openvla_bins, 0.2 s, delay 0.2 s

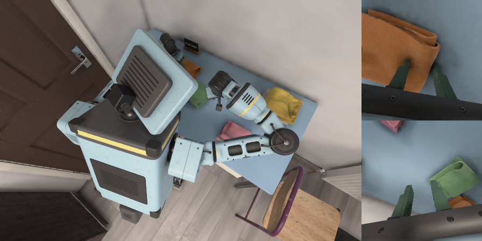R 190 -121 866, 18 12 98, -97 21 16, 34. L -7 -360 1137, 32 40 86, -76 -43 49, 43. Base. Camera 1746, -10 -38 -92

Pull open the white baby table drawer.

128 128 128 128 128 128 78 129 129 128 128 127 128 91 128 128 128
